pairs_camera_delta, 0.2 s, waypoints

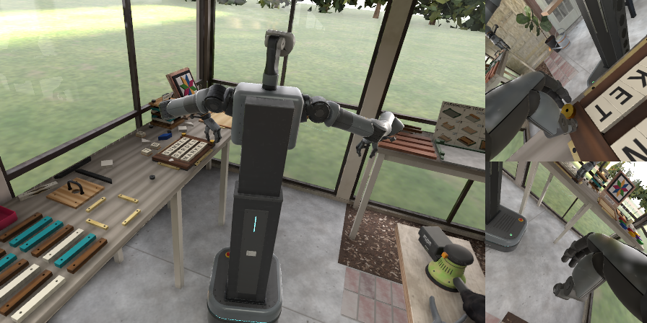R 713 -39 1764, -6 87 50, -94 -22 27, 44, tips 17 17 124, 26 77 125, 6 77 124, -13 40 67. L -188 -130 1869, -9 86 51, -87 -31 38, 32, tips 17 -22 124, 26 -72 124, 6 -71 125, -13 -40 66. Base. Camera 1744, 8 -86 -51

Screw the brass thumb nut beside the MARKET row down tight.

R: position x=+0 y=+0 z=+0 grip=-1 thumb thumb_x=+0 thumb_y=+0 thumb_z=+0 index index_x=+0 index_y=+0 index_z=+0 middle middle_x=+0 middle_y=+0 middle_z=+0 ring ring_x=+0 ring_y=+0 ring_z=-1 | L: position x=+1 y=-7 z=-4 grip=+1 thumb thumb_x=+1 thumb_y=+0 thumb_z=+0 index index_x=+0 index_y=+0 index_z=+0 middle middle_x=+0 middle_y=+0 middle_z=+0 ring ring_x=+0 ring_y=+0 ring_z=+0 | base forward=+0 left=+0 turn_left=+0.0
